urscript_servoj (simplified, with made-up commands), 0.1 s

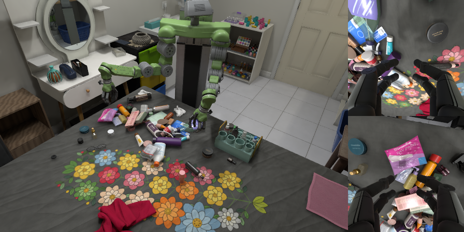R joints 50 4 86 21 124 144 -87, 391 -566 193, 0 0 -100, -94 33 0, 47, tips 19 -32 146, 18 31 146, -18 32 147, -18 -32 146. L joints -6 17 50 52 78 -151 -65, 596 81 190, 6 -24 -97, 77 62 -11, 31, tips 18 24 146, 18 -24 147, -18 -24 147, -18 24 147. Torso joints 419. Base. Camera 1722 78 1163, -78 -9 -62, -15 99 3
right: servoj([0.8705, 0.0701, 1.5031, 0.3616, 2.1562, 2.5050, -1.5224])
right: rq_move(160)
right: set_thumb([0.019, -0.032, 0.146])
right: set_index([0.018, 0.031, 0.146])
right: set_middle([-0.018, 0.032, 0.147])
right: set_ring([-0.018, -0.032, 0.146])
left: servoj([-0.1026, 0.3040, 0.8806, 0.9056, 1.3653, -2.6427, -1.1271])
left: rq_move(192)
left: set_thumb([0.018, 0.024, 0.146])
left: set_index([0.018, -0.024, 0.147])
left: set_middle([-0.018, -0.024, 0.147])
left: set_ring([-0.018, 0.024, 0.147])
set_torso([0.419])
set_base([0.000, 0.000, 0.0000])

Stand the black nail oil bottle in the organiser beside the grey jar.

right: servoj([0.8698, 0.0665, 1.5069, 0.3629, 2.1549, 2.5060, -1.5227])
left: servoj([-0.1008, 0.3027, 0.8819, 0.9060, 1.3670, -2.6431, -1.1272])
set_base([-0.001, 0.024, -0.0182])
